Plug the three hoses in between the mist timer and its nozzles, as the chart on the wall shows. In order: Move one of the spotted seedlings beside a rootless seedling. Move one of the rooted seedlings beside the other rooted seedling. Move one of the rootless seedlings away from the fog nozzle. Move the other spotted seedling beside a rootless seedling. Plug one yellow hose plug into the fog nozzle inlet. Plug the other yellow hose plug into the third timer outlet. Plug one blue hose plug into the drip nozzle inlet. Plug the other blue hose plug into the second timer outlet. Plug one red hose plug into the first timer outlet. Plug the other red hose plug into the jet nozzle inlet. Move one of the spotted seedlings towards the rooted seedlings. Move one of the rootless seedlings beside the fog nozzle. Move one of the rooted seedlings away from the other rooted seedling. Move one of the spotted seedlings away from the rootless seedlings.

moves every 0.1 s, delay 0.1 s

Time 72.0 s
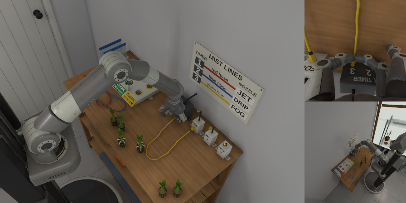C550 R534806475511599511430500572000t500486660i530594676m500508661r470594677e465670433

R505497504
R501498501
R499499499
R497499498
R497499498
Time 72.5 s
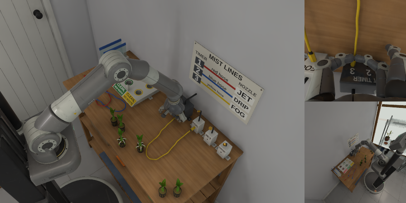C550 R534806475512598512430500571000t500486660i530594676m500508661r470594677e465668432

hold
R498499498
hold
hold
R499499500
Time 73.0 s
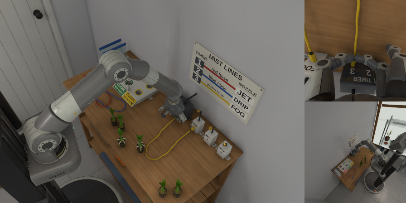C550 R534806475513598512430500571000t500486660i530594676m500508661r470594677e465668432

hold
R499499499
hold
R500500500
hold
hold
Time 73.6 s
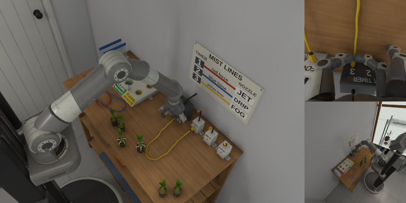C550 R534806475512598512430500571000t500486660i530594676m500508661r470594677e465668432

hold
Rt500516489m500476483
R499499500500500500500t500513491i500504499m500480486r500504498
Rt500503495i500516492m500494493r500516491
Rt500493498i500526484m500509498r500521488
Rt500490499i500521487m500514499r500521487
Rt500490500i500515489m500516501r500517487
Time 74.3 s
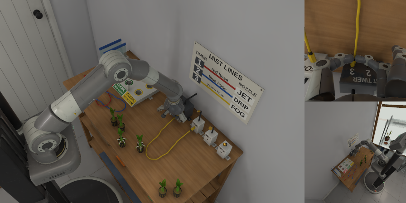C550 R534806475512599512430500571010t500481658i530617663m500514659r470615665e465668432

Rt500494500i500508494m500508501
Rt500498500r500504496
Rr500503497
Rr500503497
Ri500502498
Rr500503497
Rr500503497
R496492500500499500500r500503497
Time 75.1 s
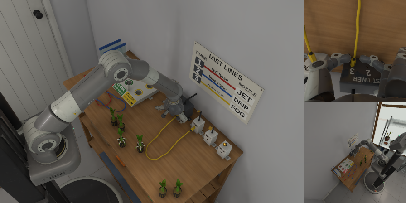C550 R534806475512598512430500571024t500476658i530623659m500522660r470618662e465668432

R490480501500497500500r500507494
R478473507499494500500
R464474516499489501500r500508493
R454480524498485502500r500503497
R448486528498483502500
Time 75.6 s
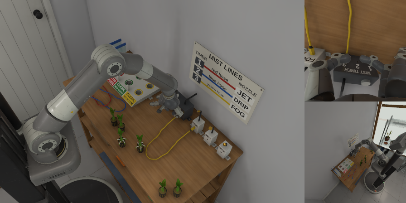C550 R522795480510599513421500561024t500476658i530623659m500522660r470625657e456656431

R445491530498483501500
R444494531497482501500
R443495532497482502500e477492516
R445496531498482502500e477493516
R445496531498482501500e479495515
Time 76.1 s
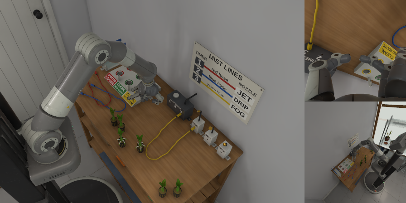C550 R491790497504599511405501531024t500476658i530623659m500522660r470625657e442650438

R444496532498483501500e479497514
R444496532498483501500
R445496532497482501500
R445496532497482500500
R444497531498483500500
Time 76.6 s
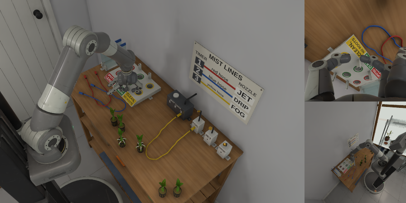C550 R460788514500600507400501497024t500476658i530623659m500522660r470625657e430649446

R443496532498483500500
R445496532498482500500
R444497531498482500500e476508520
R444497531498482500500
R446497530498482499500
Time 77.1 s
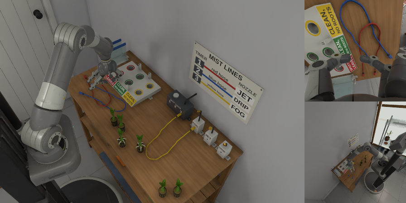C550 R428787531499600503407500463024t500476658i530623659m500522660r470625657e418653457

R451498527498484499500
R460498522499487500500
R469499517500491500500
R482500510500495500500
R493500503500498500500
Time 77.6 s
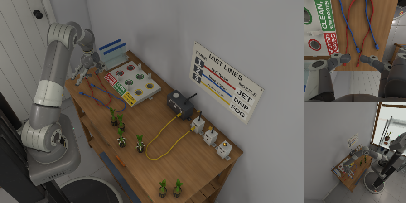C550 R405786543500600500419500441024t500476658i530623659m500522660r470625657e409659464

hold
hold
hold
R500502500500499500500
R500511500500495500500
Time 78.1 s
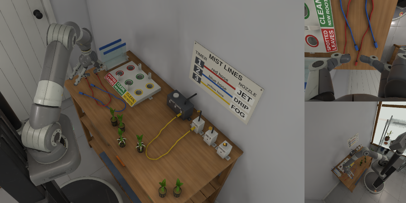C550 R405786544500600500420500440024t500476658i530623659m500522660r470625657e409659464

R501523499500491500500
R501534499500489500500
R500541499501490500500
R499542499501494500500
R500538499500497500500e499523513
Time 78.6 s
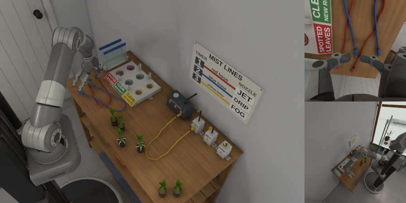C550 R405802543500600500430500428024t500476658i530623659m500522660r470625657e412669470

R500529500e498518509
R500520500e500513506
R501509499501500500500e501505502
hold
hold
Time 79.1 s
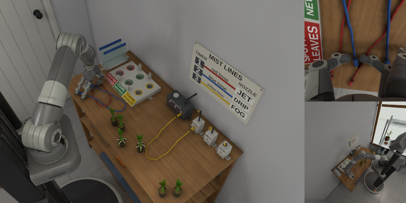C550 R405814543500600500432500427024t500476658i530623659m500522660r470625657e411675473

R500500500
Rt500504500i500502498m500496500
Rt500505500m500495500
hold
Rt500504500m500495500
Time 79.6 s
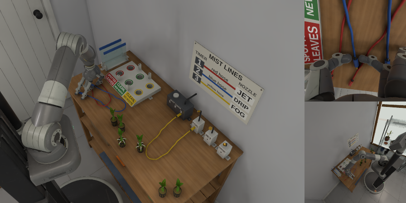C550 R405814543500600500432500427016t500480658i530622659m500518660r470625657e411675473

Rt500503500m500495500
Rt500503500
Rt500504499m500495500
Rt500504499m500495500
Rt500504499m500495500
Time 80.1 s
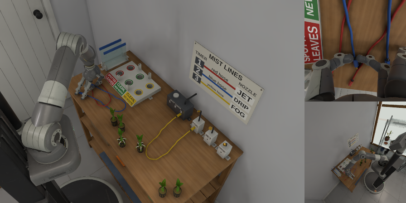C550 R405814543500600500432500427005t500484658i530622660m500512660r470625657e411675473

Rt500499500m500499500
Rt500502498i500501499m500496497r500497502
Ri500498502m500495497r500493506
Rt500503499i500497503r500493506
Rt500503499i500496503r500493506
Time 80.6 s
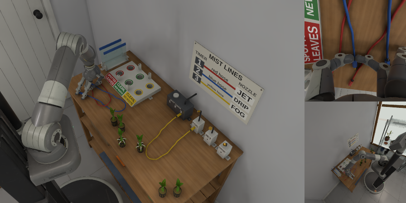C550 R405814543500600500432500427002t500485657i530620662m500510660r470619661e411675473

Ri500493505m500495498r500492506
Ri500492506m500494497r500492506
Rt500504498i500492506r500492505
Rt500505498i500492505m500492496r500492505
Rt500506497i500493505m500491495r500492505
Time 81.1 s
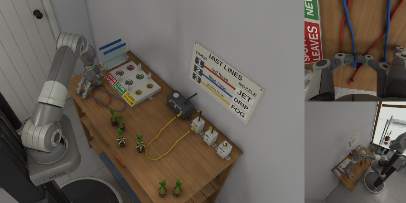C550 R405814543500600499432499427001t500485657i530612667m500509660r470611667e412676473

Ri500494504m500490494r500492505
Rt500507496i500493504m500488493r500492505
Rt500507496i500497502r500492505
R501498501t500508496i500495503m500487493r500492505
R501488501i500494504m500487492r500492505
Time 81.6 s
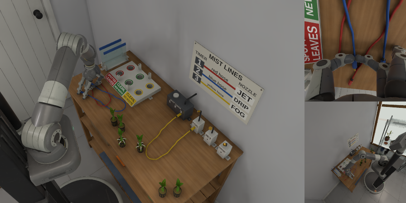C550 R405813543499600499432499427000t500486657i530609669m500509660r470607670e412675473

R501476500502500500500i500495503r500492505
R502463501502501501500t500507497i500496502m500489494r500494503
R504454501502501502500t500504498m500493496
R507447502504502503500i500497501
R509444502505503504500t500505497i500497502m500491495r500498501e509467474
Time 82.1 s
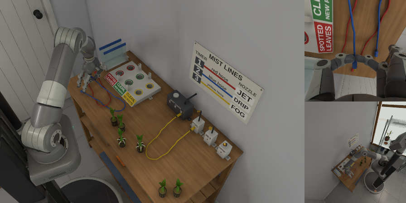C550 R407792544497600504430501428000t500486658i530602673m500509660r470597675e415661464

R510442503505503506500t500506497i500496502m500490494r500498501e509469473
R511443504505504506500t500507496m500488493e511472472
R512444504506504506500t500508495i500499500m500487492e512475471
R513444503507505507500i500499500m500486491r500499500e512476470
R514443502507505507500i500498500e510477470
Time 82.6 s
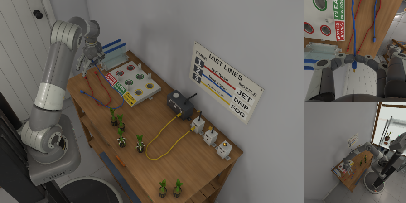C550 R413760546487598517425501434000t500486658i530598675m500509660r470595676e421645448

R515444502507506507500i500497501r500499500e508479470
R515445502508507507500e506481470
R516444502509507507500e503482470
R517444500509507506500
R517445499509508506500
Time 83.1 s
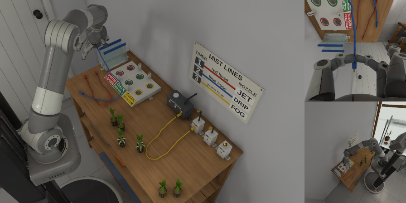C550 R421729547479591534417501445000t500486658i530595676m500509660r470594676e423634431

R517446499509509506500
R518446497509510505500
R517445495510511505500i500499500m500487492
R518446493510512504500
R519447491509513503500
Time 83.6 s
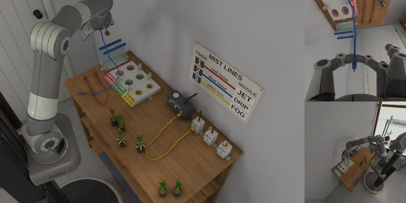C550 R431698546480581555407501463000t500486658i530594676m500509660r470594676e418626414

R519448489508514503500
R520449485508515502500
R521450481507517501500
R523452478506519500500
R525456475504520499500
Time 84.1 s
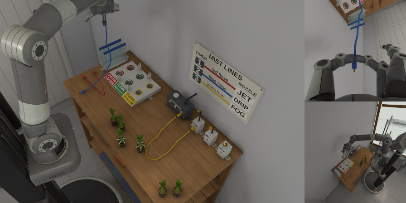C550 R443670537497572570400501494000t500486658i530594676m500509660r470594676e403620400

R527461470503521499500
R529467465501521499500
R531476460499520500500
R534485458497519500500
R536497457495516501500
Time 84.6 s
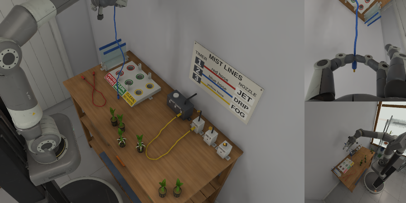C550 R460654517524571566405502532000t500486658i530594676m500509660r470594676e390618390

R536507456493513502500
R536515457492510502500
R536521459492508503500
R535526460492507504500
R534528462491505504500
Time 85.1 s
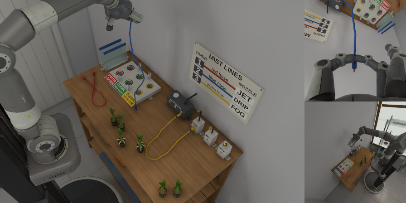C550 R480662494531580552413502549000t500486658i530594676m500509660r470594676e389618388

R533530463491504504500
R533532464492503504500
R533532464493503504500
R532533464493503504500
R532534465492503504500
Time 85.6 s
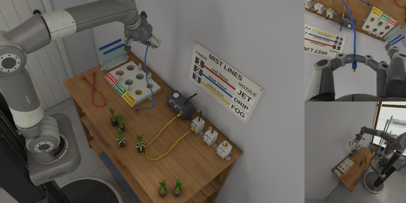C550 R497678476528588539416503553000t500486658i530594676m500509660r470594676e396618390

R532534466493503504500
R532534466493503504500
R532534465493503504500
R532534466494504504500
R532534467494504504500
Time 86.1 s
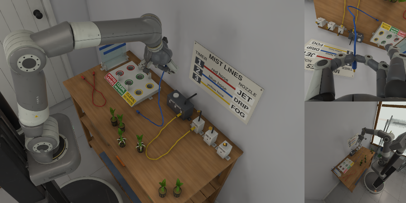C550 R517699454522594525419503558000t500486658i530594676m500509660r470594676e413621394

R532534467494504503500
R533534466495504503500t500506497m500490494
R532534467495504503500t500507496m500488493
R532536468495504503500t500506497m500491495
R532537470495504503500
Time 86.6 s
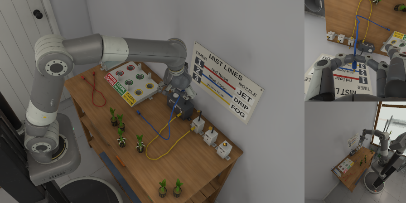C550 R535719436516598514423504563000t500486658i530594676m500509660r470594676e433627396

R532538470495504503500m500490494
R532539471496504503500t500507496m500488493
R531540472496504502500t500508495m500487492
R530542474496504502500t500509495m500486492
R529543477496504502500
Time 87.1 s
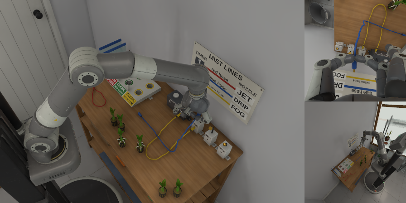C550 R552741420510599505427504569000t500487658i530594676m500509660r470594676e454640397

R529545479497504502500
R528547480497504502500
R526549483497503501500
R524551487498502501500
R523552490498502501500
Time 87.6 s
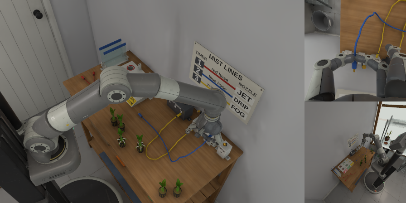C550 R567768410505600499432504573000t500487658i530594676m500509661r470594676e473662398

R522553492499502500500
R520554496499502500500
R517553499
R513548502500501499500
R510541503500501499500
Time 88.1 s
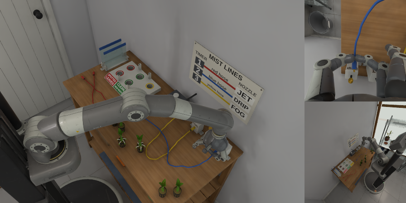C550 R577798407503600496434505575000t500487658i530594676m500509661r470594676e485689398

R508532504
R506524504
R503512503
Rt500506496m500490494r500499500
Rt500504498m500493496
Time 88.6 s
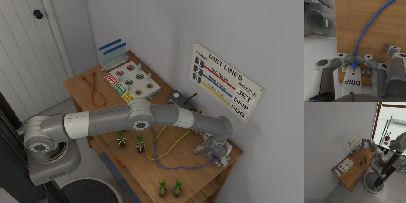C550 R580809409503600496434505575000t500487658i530594676m500509661r470594676e488700399

hold
Rr500501500
hold
Rt500506497i500501500m500491495r500502499
R502499501t500507496m500489494
R504499501m500489493
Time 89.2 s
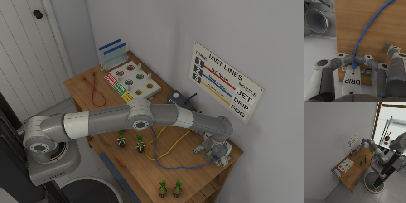C550 R580808409504600496434505575000t500486658i530595676m500509661r470595676e488699399

R505500502
R505500503r500499501
R505500504
R504500504
R503499503501499498500
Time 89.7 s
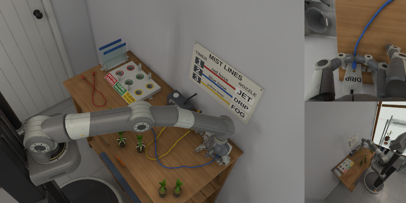C550 R582808410503600496434505575000t500487658i530595676m500509661r470595676e488705400

R503497503t500508495m500487492
Rt500510494m500485490
Rt500511493m500483489
Rt500512492m500480487
R502497504501500499500t500514491m500478485
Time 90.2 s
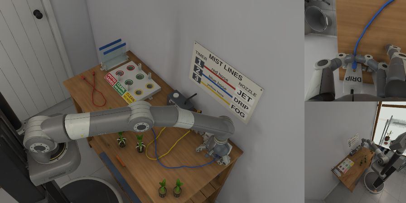C550 R583808410505600497434505575000t500487658i530595676m500509661r470594677e488703400

Rm500477484
Rt500515491
R503497504501499498500t500515490
R503494504504496495500m500476483
R502492505507495492500
